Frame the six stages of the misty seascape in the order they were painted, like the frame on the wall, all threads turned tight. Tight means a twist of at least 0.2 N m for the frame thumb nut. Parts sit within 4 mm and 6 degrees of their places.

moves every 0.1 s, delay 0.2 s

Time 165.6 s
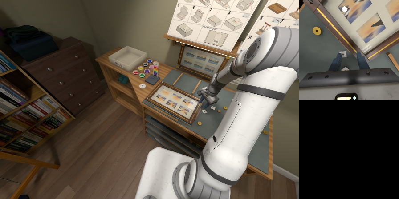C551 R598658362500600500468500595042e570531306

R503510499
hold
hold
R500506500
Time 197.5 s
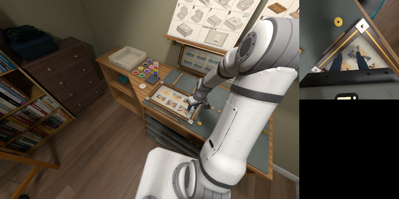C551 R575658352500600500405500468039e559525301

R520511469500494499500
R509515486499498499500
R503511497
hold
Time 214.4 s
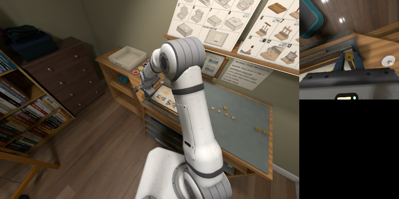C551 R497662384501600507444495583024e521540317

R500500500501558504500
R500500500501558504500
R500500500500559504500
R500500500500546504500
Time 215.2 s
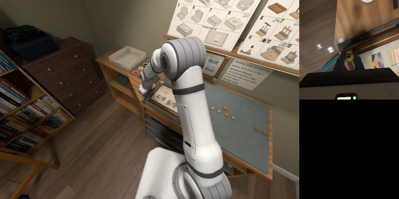C551 R497662384500600507581496559024e522540317

R500499500501500500506
hold
R500500500
R500500500500496499500
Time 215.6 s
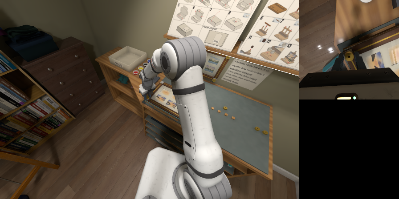C551 R497662385500600508581496559034e522540317

R500500500500475498500
R500500500500453496500
R500500500500444496500
R500500500500442496500
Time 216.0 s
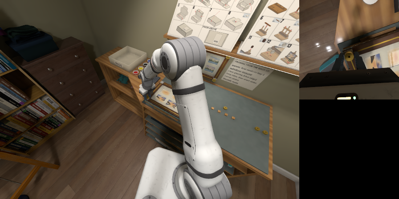C551 R497662385500600508570494571030e521540317

R500500500500441495500
R500500500500442495500
R500500500500442496500
R501500500500441496500
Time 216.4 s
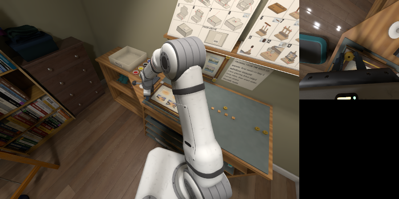C551 R497662385500600508491493599030e521540317

R500499499500441496500
R500499499500442496500
R500500500501442495500
R500500500501442495500
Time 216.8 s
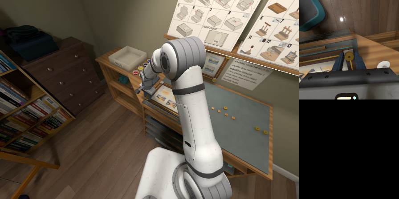C551 R497662384500600507417496556030e521540317

R500500500500442496500
R500500500500442496500
R500500500500441495500
R500499500500441495500
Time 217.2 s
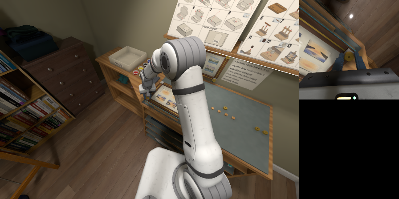C551 R497662384500600508404502472030e522540317

R500499500500442496500
R500500500501442496500
R500500500501442495500
R500500500500442495500
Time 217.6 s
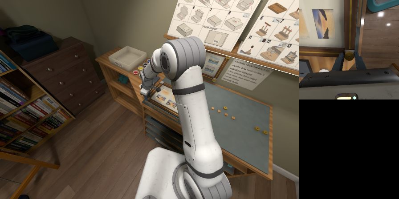C551 R497662385500600507462507408030e522540317

R500500500500441496500
R500500500500441496500
R500499499501442495500
R500500500501442495500
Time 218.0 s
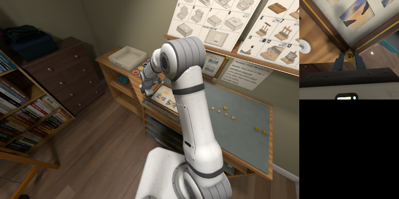C551 R497662385500600507547506412030e521540317

R500500500500442496500
R500500500500446496485
R500499500500466497500
R500499500500488499500
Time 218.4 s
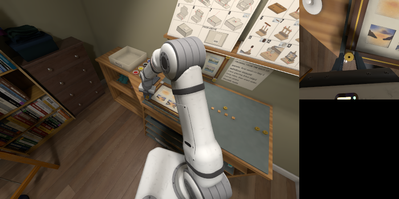C551 R497662385500600508598501481030e521540317

R500500500
R500500500500504501500
R500500500500525502500
R500500500500547504500
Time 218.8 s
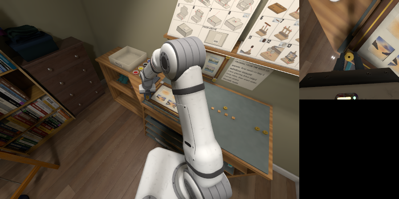C551 R497662385500600507599499511024e521540317

R500500500500556505500
R500500500500558505500
R500500500500558505500
R500500500501558505500
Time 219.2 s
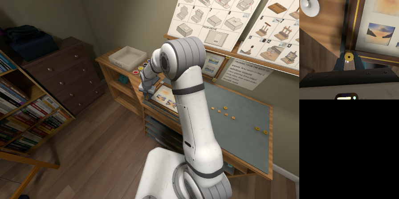C551 R497662384501600507589503455024e521540317

R500500500501559505500
R500500500501559505500
R500500500501558505500
R500500500501558505500
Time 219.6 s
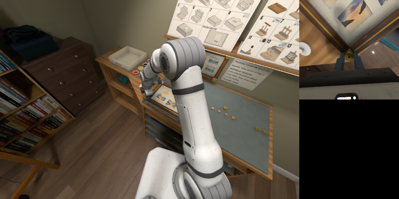C551 R497662384501600507521507402025e521540317

R500500500500559505500
R500500500500559505500
R500500500500558504500
R500500500500558504500
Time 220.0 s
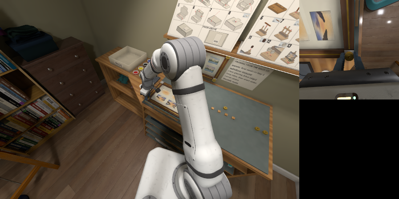C551 R497662384500600507438506422024e521540317

R500499500500558505500
R500499500500558505500
R500499500500559505500
R500500500500559506500
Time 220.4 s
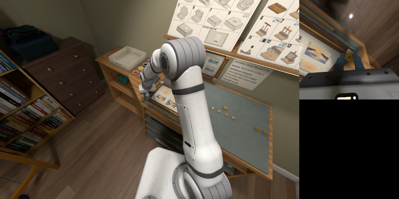C551 R497662384501600508400501499024e521540317

R500500500500559506500
R500500500500558506500
R500500500501558505500
R500500500501559505500
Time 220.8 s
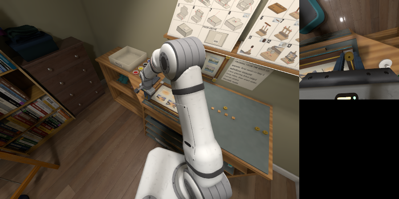C551 R497662384501600507436495577024e521540317

R500500500501558505500
R500500500501558504500
R500500500500559504500
R500500500500554504500
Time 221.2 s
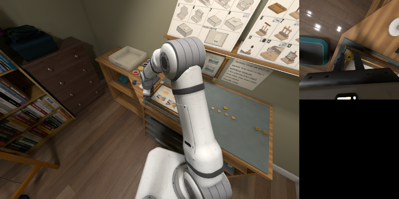C551 R497662384500600507519493598025e521540317

R500500500500534503500
hold
R500500500500502500500
hold
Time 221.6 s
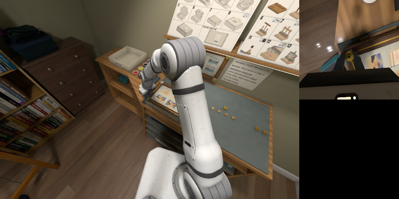C551 R497662384500600507580496560024e521540317

hold
R500499500500500500510
R500499500500500500506
hold
R500500500
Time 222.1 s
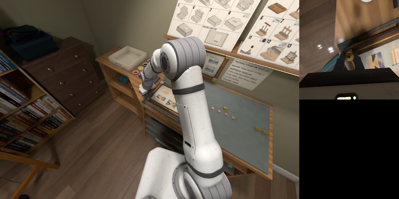C551 R497662384500600507581496559027e521540317

R500500500500496499500
R500500500501475498500
R500500500501453497500
R500500500500444496500
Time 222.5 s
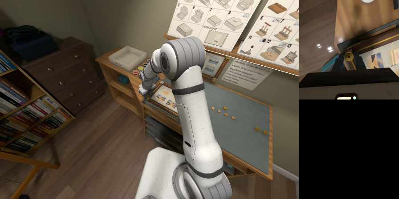C551 R497662385500600507576495565030e521540317

R500500500500442495500
R500500500500442495500
R500499499500442496500
R500499500500441496500
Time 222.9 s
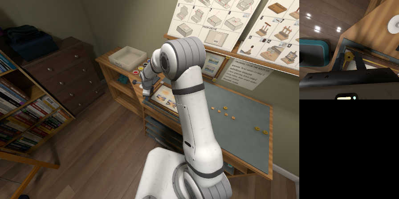C551 R497662385500600508502492600030e521540317

R500500500500441496500
R500500500500442495500
R500500500501442495500
R500500500500442496500
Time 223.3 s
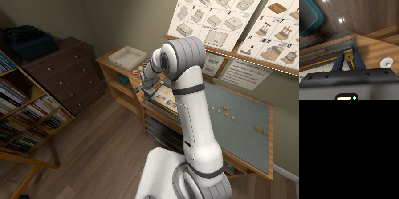C551 R497662385500600507424495565030e521540317

R500500500500442496500
R500500500500442496500
R500499499500441495500
R500499500501441495500
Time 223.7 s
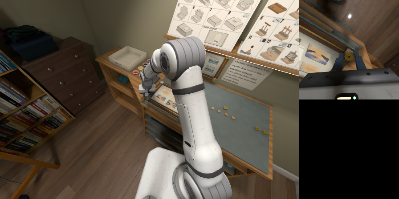C551 R497662385500600507402501483030e521540317

R500500500501442496500
R501500500500442496500
R501500500500442495500
R500500500500442495500
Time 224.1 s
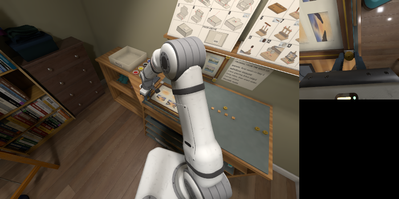C551 R497662384500600508451507413030e521540317

R499500500500441496500
R500500500500441496500
R500500500501442496500
R500499499501442496500
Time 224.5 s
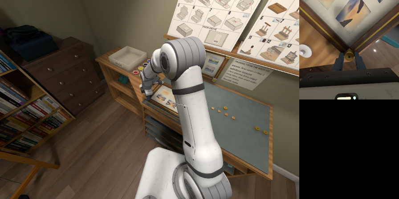C551 R497662385500600507537507407030e521540317

R500499499501442495500
R500500500500442495500
R500500500500445496485
R500500500500466498500
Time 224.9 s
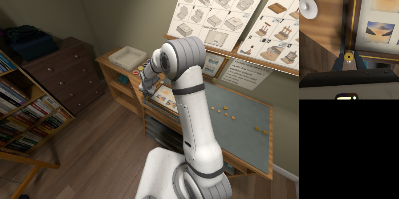C551 R497662384500600508595502470030e521540317

R500499500500488499500
hold
R500500500500504500500
R500500500500525502500
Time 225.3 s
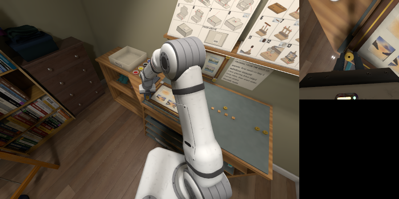C551 R497662384500600507599499511024e521540317

R500500500500547504500
R500500500500556505500
R500499500500558505500
R500499500500559505500
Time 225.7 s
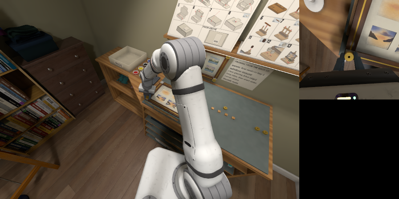C551 R497662384501600507594502465024e521540317

R500499500501559505500
R500499500501558505500
R500500500501558505500
R500500500500559505500
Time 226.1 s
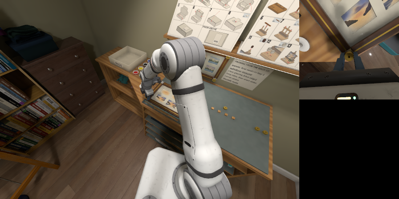C551 R497662384501600507532507405025e521540317

R500500500500559505500
R500500500500558504500
R500500500500558504500
R500500500500558504500
